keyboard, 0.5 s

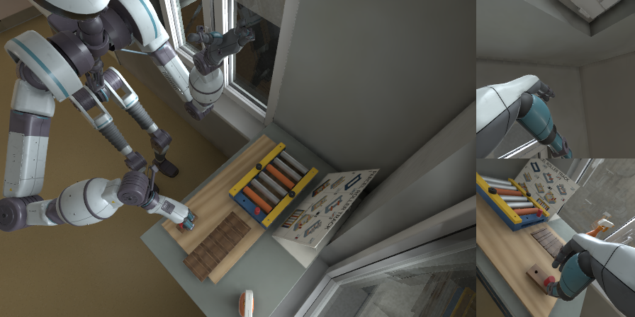R -195 1039 319, 0 100 0, 91 0 -42, 36, tips 21 29 154, 30 86 154, 6 86 154. L -43 488 659, -27 -73 -63, -95 30 5, 119, tips 21 14 152, 30 -130 154, 6 -130 154. Base. Camera 1937, 2 87 49, 100 -2 0

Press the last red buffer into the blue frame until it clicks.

R> a2 f28 s3
